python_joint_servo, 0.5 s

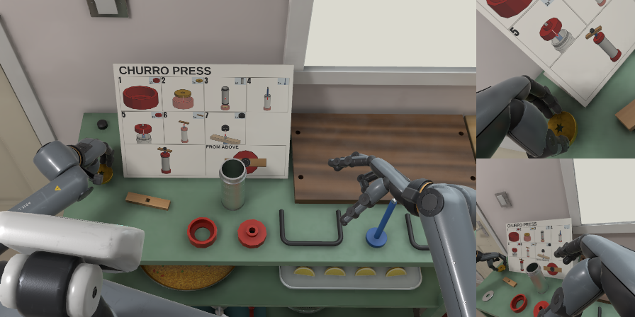R joints 4 67 -2 116 111 -57 15, 501 -222 319, -26 72 -64, 94 34 -1, 96, tips 17 -13 122, 29 106 123, 6 107 125, -13 40 67. L joints 0 45 -24 95 21 -44 33, 544 356 41, 1 0 -100, -100 -2 -1, 37, tips 15 -21 123, 26 -73 124, 6 -77 125, -14 -43 56. Torso joints 780. Base. Camera -59 -193 1223, 52 17 -84, 31 -95 0
right.servo_j([0.069, 1.177, -0.030, 2.016, 1.936, -0.996, 0.266])
right.gripper.move(0.096)
right.move_thumb(0.017, -0.013, 0.122)
right.move_index(0.029, 0.106, 0.123)
right.move_middle(0.006, 0.107, 0.125)
right.move_ring(-0.013, 0.040, 0.067)
left.servo_j([0.005, 0.778, -0.418, 1.662, 0.370, -0.768, 0.573])
left.gripper.move(0.037)
left.move_thumb(0.015, -0.021, 0.123)
left.move_index(0.026, -0.073, 0.124)
left.move_middle(0.006, -0.077, 0.125)
left.move_ring(-0.014, -0.043, 0.056)
torso.move(0.780)
base.move(0.000, 0.000, 0.000)

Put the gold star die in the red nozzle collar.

right.servo_j([0.070, 1.176, -0.032, 2.015, 1.936, -0.996, 0.266])
left.servo_j([-0.007, 0.874, -0.544, 1.868, 0.505, -0.762, 0.369])
left.gripper.move(0.022)
left.move_thumb(0.019, -0.049, 0.114)
left.move_index(0.025, -0.060, 0.121)
left.move_middle(0.006, -0.062, 0.120)
left.move_ring(-0.013, -0.043, 0.057)
